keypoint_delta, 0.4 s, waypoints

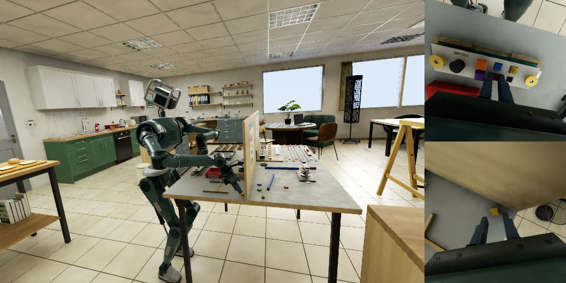R 110 454 950, 44 88 18, 37 0 -93, 32. L -101 439 1421, 1 100 0, 29 0 96, 13. Base. Camera 492, -1 19 98, 100 7 0

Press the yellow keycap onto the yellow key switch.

R511520505499500499499500499 L500501500497500491503500509 B500500500
